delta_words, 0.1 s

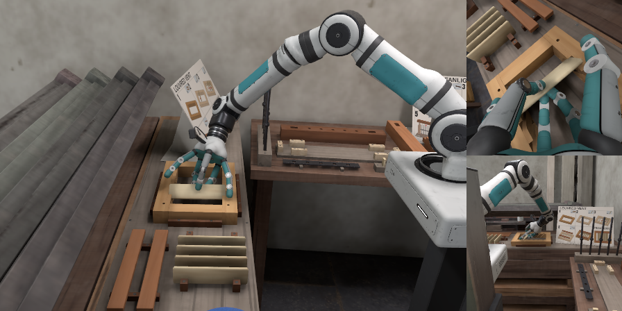R -71 582 1016, -28 68 -68, -1 71 71, 4, tips 0 -10 146, 89 -29 145, 6 8 146, -6 8 146, -89 -29 145. Camera 1446, 2 43 90, 100 -4 0

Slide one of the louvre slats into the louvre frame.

R down 3 near 3 close 4t500512492i500500500m492491493r507491494l500500500
